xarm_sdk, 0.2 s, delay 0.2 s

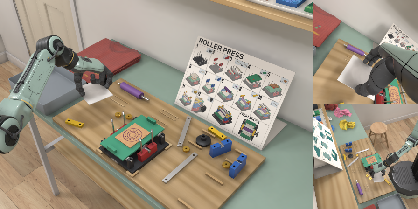R 541 323 167, 2 1 -100, 100 0 2, 76, tips 19 8 148, 31 101 150, 8 105 150, -13 51 67. Base. Camera 174 -765 965, 40 67 -62, 84 -54 -4
arm.set_servo_cartesian([541.3, 323.3, 166.6, 179.1, -0.4, 89.8])
arm.set_gripper_position(560)
arm.move_thumb(19.3, 8.0, 148.5)
arm.move_index(31.0, 101.4, 149.9)
arm.move_middle(7.9, 104.8, 150.1)
arm.move_ring(-13.4, 51.3, 67.4)
base.move(0.0, 0.0, 0.0)

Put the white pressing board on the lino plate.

arm.set_servo_cartesian([551.1, 248.0, 173.6, 179.2, 0.0, 65.6])
arm.set_gripper_position(452)
arm.move_thumb(20.2, 18.0, 148.4)
arm.move_index(30.8, 96.6, 149.8)
arm.move_middle(7.7, 100.2, 149.7)
arm.move_ring(-13.3, 50.5, 68.0)
